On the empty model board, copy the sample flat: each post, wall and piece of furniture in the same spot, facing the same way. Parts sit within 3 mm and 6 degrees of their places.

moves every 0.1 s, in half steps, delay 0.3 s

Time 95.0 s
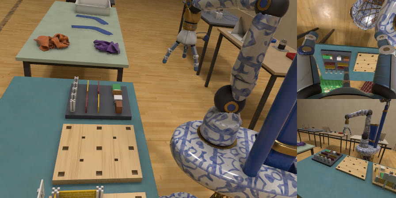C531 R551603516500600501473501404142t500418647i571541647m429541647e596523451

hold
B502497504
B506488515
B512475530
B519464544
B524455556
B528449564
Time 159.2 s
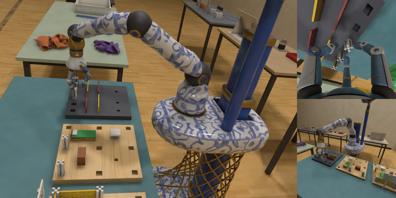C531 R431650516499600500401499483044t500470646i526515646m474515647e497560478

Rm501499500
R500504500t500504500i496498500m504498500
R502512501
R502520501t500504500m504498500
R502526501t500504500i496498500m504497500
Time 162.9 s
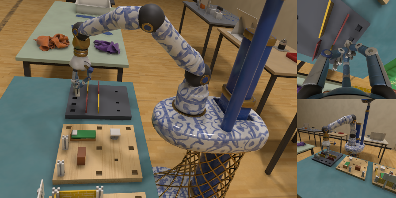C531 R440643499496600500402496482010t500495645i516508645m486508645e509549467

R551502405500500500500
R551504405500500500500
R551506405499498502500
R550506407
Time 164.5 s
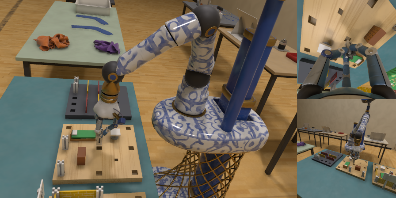C531 R476651432491600499402491482010t500495645i516508646m486507645e546541444

R500502500
R500500500500500500500
R499500502
hold
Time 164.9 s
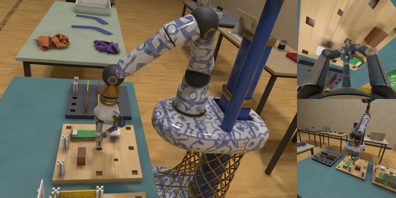C531 R476653432491600498402491481010t500495645i516508646m486507645e545542442

hold
R500500500
hold
Ri480493489m519491489
hold
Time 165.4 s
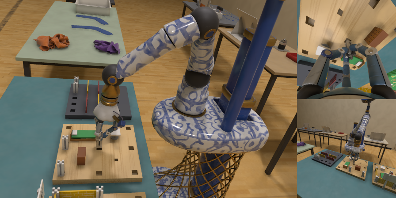C531 R476654432491600498402491481010t500495645i516508646m486508645e545542442

hold
R500500500499506497500
R500502500496512494500
R500504500495512496500
R501504498t499509495m520491488
R501506498
R500508500
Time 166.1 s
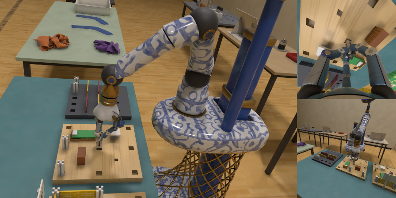C531 R476654432493600498401493485010t500495645i516508646m486508645e544543442

R499510502
R501510503
R502510501
R500510500
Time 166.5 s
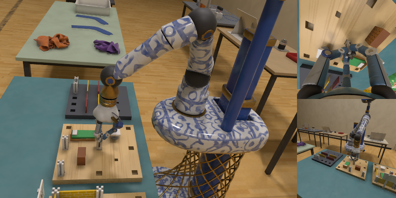C531 R476655432493600497401493488010t500495645i516508646m486508645e543543442

R500510500
R500510500
R500508500
hold
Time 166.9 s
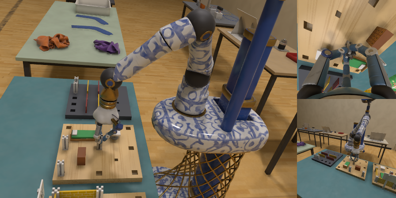C531 R476658432493600497401493488010t500495645i516508646m486508645e542544441

hold
Rt500506497i486495493m513494493
Rt500501500i496499499m503498499
R500500500t500499500i501500500m499500500
Rt500499500i501501500m499501500
Rt500498500i501501500m499501500
Rt500497500i502501500m499501500
Rt500489500i506504500m494504500
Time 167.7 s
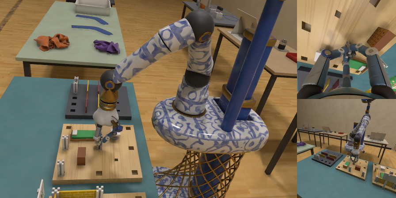C531 R476659432493600496401493488014t500494645i518509646m484508646e541545441

R499492502t500481501i511507500m489507500
R499482502t500481501i510507501m489507501
R499468502i506504501m493504501
R498456504i501501500m498501500
R490452522t500498500i498499500m501500500
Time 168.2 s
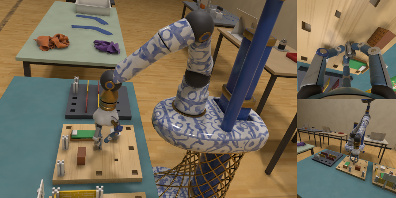C531 R476658432493600496401493488035t500479646i525514646m477513646e542544441

R476458546501498498500
R464470572i498499500
R456480590
R453488600501500498500e458502524
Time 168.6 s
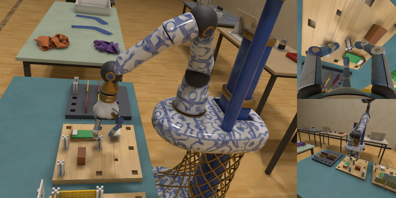C531 R474649435493600496401493488045t500471646i528516647m473515646e543540446

R450494602504498497500
R450496602
R450494602
R452494603501500498500
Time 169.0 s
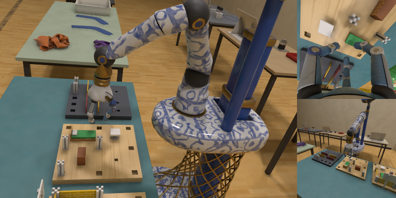C531 R465645455495600497401494487044t500470646i526515647m474515646e535539452

R451496601e444518529
R451496601501498498500e444522531
R453494601e444524535
R450494602
